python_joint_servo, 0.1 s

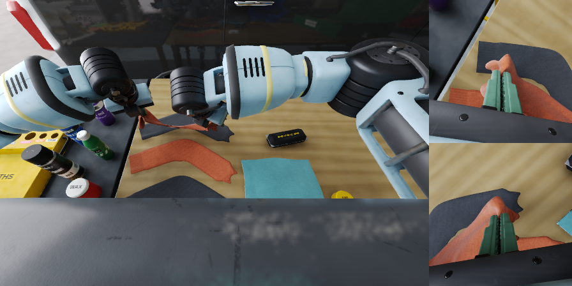R joints 114 6 -97 98 -116 99 121, 495 -2 140, 44 -25 -86, -49 -87 1, 4. L joints 93 48 -71 115 -123 96 81, 523 245 140, 37 13 -92, 34 -94 0, 3. Torso joints 442. Base. Head 0 58. Camera 163 0 519, 53 0 -85, 0 -100 0
right.servo_j([1.982, 0.101, -1.700, 1.714, -2.019, 1.726, 2.114])
right.gripper.move(0.004)
left.servo_j([1.625, 0.831, -1.233, 2.006, -2.149, 1.683, 1.414])
left.gripper.move(0.003)
torso.move(0.442)
base.move(0.000, 0.000, 0.000)
head.move(0.002, 1.010)

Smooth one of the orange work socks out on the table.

right.gripper.move(0.005)
left.gripper.move(0.000)
